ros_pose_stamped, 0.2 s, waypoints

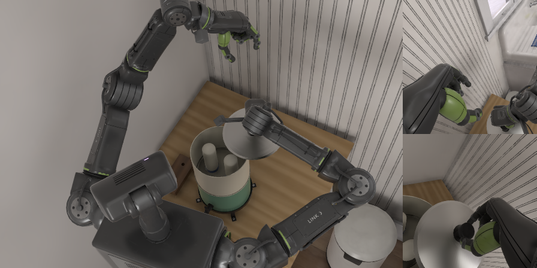R 474 -85 415, 1 0 -100, 95 33 1, 16, tips 15 25 124, 15 68 125, 6 45 63, -10 43 56, -22 42 51. L 481 -66 748, -5 -27 -96, -68 71 -17, 33, tips 15 -14 124, 15 -80 126, 6 -43 74, -10 -40 66, -21 -39 60. Base. Camera -293 -366 1771, 44 26 -86, 36 -93 -10
right_pose: {position: {x: 0.4741, y: -0.0855, z: 0.4147}, orientation: {x: 0.581, y: 0.814, z: 0.002, w: 0.002}}
right_gripper: {position: 0.0162}
right_thumb: {thumb_x: 0.0148, thumb_y: 0.0252, thumb_z: 0.1241}
right_index: {index_x: 0.0149, index_y: 0.0680, index_z: 0.1253}
right_middle: {middle_x: 0.0062, middle_y: 0.0447, middle_z: 0.0631}
right_ring: {ring_x: -0.0100, ring_y: 0.0431, ring_z: 0.0559}
right_little: {little_x: -0.0219, little_y: 0.0419, little_z: 0.0509}
left_pose: {position: {x: 0.4806, y: -0.0663, z: 0.7481}, orientation: {x: 0.361, y: -0.922, z: 0.118, w: 0.071}}
left_gripper: {position: 0.0327}
left_thumb: {thumb_x: 0.0153, thumb_y: -0.0139, thumb_z: 0.1243}
left_index: {index_x: 0.0148, index_y: -0.0800, index_z: 0.1257}
left_middle: {middle_x: 0.0060, middle_y: -0.0432, middle_z: 0.0745}
left_ring: {ring_x: -0.0099, ring_y: -0.0401, ring_z: 0.0664}
left_little: {little_x: -0.0211, little_y: -0.0389, little_z: 0.0597}
base: {forward: 0.0000, left: 0.0000, turn_left: 0.000}

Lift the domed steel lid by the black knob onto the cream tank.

right_pose: {position: {x: 0.4558, y: -0.0633, z: 0.4126}, orientation: {x: 0.511, y: 0.860, z: 0.003, w: 0.001}}
right_gripper: {position: 0.0012}
right_thumb: {thumb_x: 0.0159, thumb_y: 0.0470, thumb_z: 0.1172}
right_index: {index_x: 0.0186, index_y: 0.0465, index_z: 0.1181}
right_middle: {middle_x: 0.0062, middle_y: 0.0447, middle_z: 0.0630}
right_ring: {ring_x: -0.0102, ring_y: 0.0434, ring_z: 0.0558}
right_little: {little_x: -0.0215, little_y: 0.0419, little_z: 0.0508}
left_pose: {position: {x: 0.4806, y: -0.0661, z: 0.7482}, orientation: {x: 0.362, y: -0.922, z: 0.118, w: 0.071}}
left_gripper: {position: 0.0325}
left_thumb: {thumb_x: 0.0153, thumb_y: -0.0136, thumb_z: 0.1243}
left_index: {index_x: 0.0149, index_y: -0.0803, index_z: 0.1257}
left_middle: {middle_x: 0.0060, middle_y: -0.0433, middle_z: 0.0738}
left_ring: {ring_x: -0.0100, ring_y: -0.0404, ring_z: 0.0659}
left_little: {little_x: -0.0208, little_y: -0.0388, little_z: 0.0597}
base: {forward: 0.0001, left: 0.0000, turn_left: 0.000}
